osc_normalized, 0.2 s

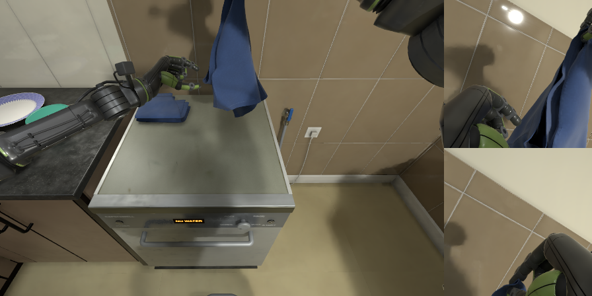R 679 -26 468, 63 1 -78, 77 -20 61, 0, tips 14 38 123, 17 52 124, 7 45 63, -10 43 56, -22 42 51. L 621 74 274, 27 -91 -33, -90 -11 -43, 24, tips 15 -20 124, 15 -75 125, 6 -43 74, -10 -40 66, -21 -39 59. Base. Head 0 46. Camera 105 1 528, 69 0 -72, 0 -100 0

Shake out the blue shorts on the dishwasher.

[0.000, 0.000, 0.000, 0.000, 0.000, 0.000, 1.00, 0.000, 0.000, 0.000, 0.000, 0.000, 0.000, 0.000, 0.000, 0.000, 0.000, 0.000, 0.000, 0.000, 0.000, 0.000, 0.016, -0.025, -0.019, -0.037, 0.015, -0.050, 0.44, -0.005, 0.045, 0.005, -0.005, -0.036, 0.006, 0.000, 0.000, 0.012, -0.001, 0.000, 0.011, 0.001, 0.000, 0.011, 0.000, 0.000, 0.000, 0.000, 0.000]
